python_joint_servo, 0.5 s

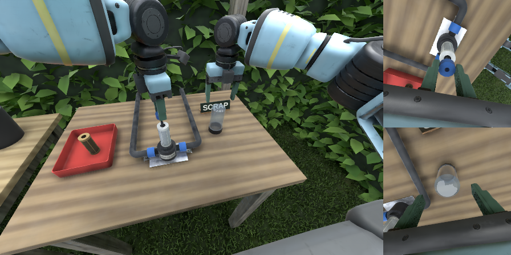R joints 132 29 -96 67 100 -95 -138, 624 -219 169, 0 -1 -100, -7 -100 1, 85. L joints 147 6 -108 74 121 -85 165, 532 2 205, 0 1 -100, -98 -22 0, 29. Torso joints 385. Base. Camera 202 -17 452, 70 -15 -69, -21 -98 0
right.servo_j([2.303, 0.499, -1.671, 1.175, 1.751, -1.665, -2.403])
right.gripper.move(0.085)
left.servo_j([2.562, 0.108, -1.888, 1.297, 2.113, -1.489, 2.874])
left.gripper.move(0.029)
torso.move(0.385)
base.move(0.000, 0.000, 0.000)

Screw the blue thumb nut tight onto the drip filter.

right.servo_j([2.305, 0.499, -1.671, 1.174, 1.751, -1.666, -2.403])
left.servo_j([2.544, 0.107, -1.932, 1.330, 2.109, -1.428, 2.923])
left.gripper.move(0.000)
